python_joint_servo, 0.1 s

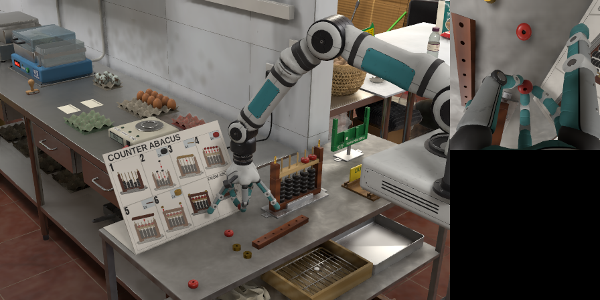R joints -17 66 80 0 34 47, 637 178 60, 0 0 -100, 86 -50 0, 23, tips 0 -19 146, 102 -33 138, 12 17 146, -11 15 145, -103 -33 138. Torso joints 866. Base. Camera -635 1212 987, 73 -55 -41, -61 -79 0
arm.servo_j([-0.296, 1.147, 1.388, 0.007, 0.601, 0.820])
arm.gripper.move(0.023)
arm.move_thumb(0.000, -0.019, 0.146)
arm.move_index(0.102, -0.033, 0.138)
arm.move_middle(0.012, 0.017, 0.146)
arm.move_ring(-0.011, 0.015, 0.145)
arm.move_little(-0.103, -0.033, 0.138)
torso.move(0.866)
base.move(0.000, 0.000, 0.000)

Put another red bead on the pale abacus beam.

arm.servo_j([-0.296, 1.034, 1.450, 0.006, 0.655, 0.821])
arm.gripper.move(0.008)
arm.move_thumb(0.000, -0.012, 0.142)
arm.move_index(0.101, -0.033, 0.140)
arm.move_middle(0.008, 0.010, 0.143)
arm.move_ring(-0.008, 0.010, 0.142)
arm.move_little(-0.097, -0.031, 0.142)
